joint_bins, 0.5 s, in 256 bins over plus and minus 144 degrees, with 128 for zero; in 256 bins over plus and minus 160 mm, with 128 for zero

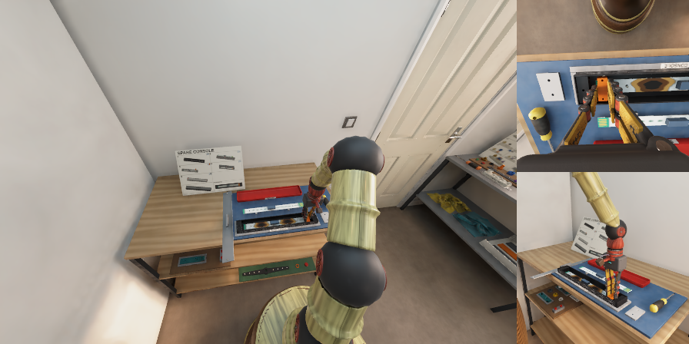R joints 36 21 29 98 0 33 -22, 464 -314 53, -1 0 -100, 24 97 0, 19. Torso joints 252. Camera 54 155 901, 68 -28 -67, -38 -93 0

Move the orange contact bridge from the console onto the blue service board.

128 127 127 128 128 130 128 1 128
